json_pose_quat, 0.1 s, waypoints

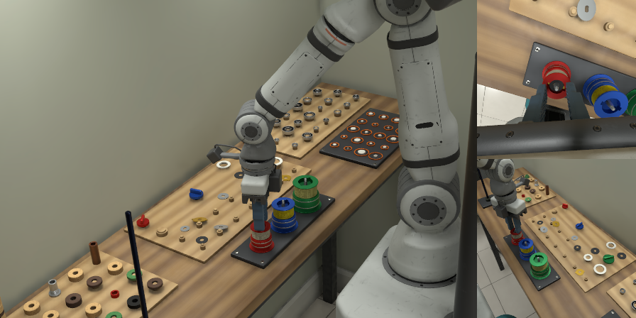R 368 114 76, 1 0 -100, 36 -93 0, 26. Camera -362 1234 994, 49 -71 -50, -84 -53 -7
{"arm": {"position": [0.368, 0.114, 0.076], "rotation": [0.001, -0.984, -0.181, -0.003], "gripper": 0.026}}

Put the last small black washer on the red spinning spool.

{"arm": {"position": [0.386, 0.116, 0.091], "rotation": [0.001, -0.971, -0.238, -0.003]}}
